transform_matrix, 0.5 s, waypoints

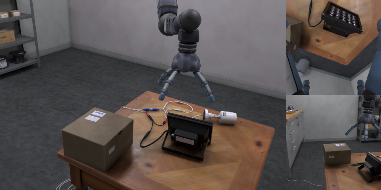R 397 327 263, 8 7 -99, 28 96 9, 150, tips 0 -112 127, 112 0 130, 0 112 130, -112 0 130. Camera 1224 639 678, -78 -45 -44, -52 86 4
matrix: -0.958 0.276 0.083 0.397 0.282 0.957 0.070 0.327 -0.060 0.091 -0.994 0.263; gripper: 0.150; thumb: 0.000 -0.112 0.127; index: 0.112 0.000 0.130; middle: 0.000 0.112 0.130; ring: -0.112 0.000 0.130

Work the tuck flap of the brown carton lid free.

matrix: -0.585 0.757 0.291 0.444 0.811 0.544 0.215 0.323 0.005 0.362 -0.932 0.252; thumb: 0.000 -0.113 0.127; index: 0.114 0.000 0.128; middle: 0.000 0.114 0.128; ring: -0.114 0.000 0.128
